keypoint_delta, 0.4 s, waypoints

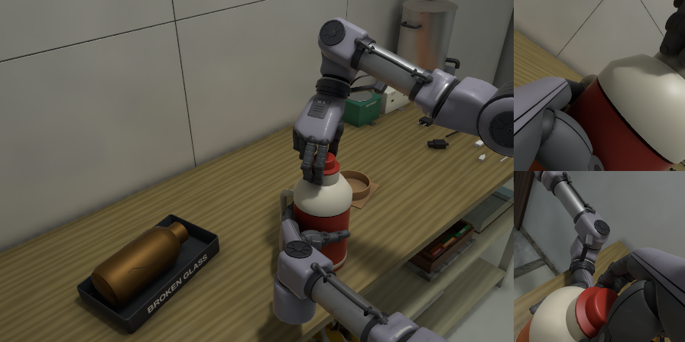R 109 471 705, 0 100 0, -53 0 -85, 55, tips 14 11 124, 24 81 126, 5 80 126, -11 40 66, -27 37 59. L 111 598 701, 72 17 67, 68 1 -73, 96, tips 15 11 123, 27 -111 120, 5 -110 124, -17 -111 120, -40 -103 101. Base. Camera 1484, -2 56 83, 100 4 0

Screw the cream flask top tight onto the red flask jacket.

R500500501501500477498500525t505547486i498478496m500479493r500500496l500500497 L500500500496499504502500497t498467501i504520505m501521502r499512503l495506503 B500500500
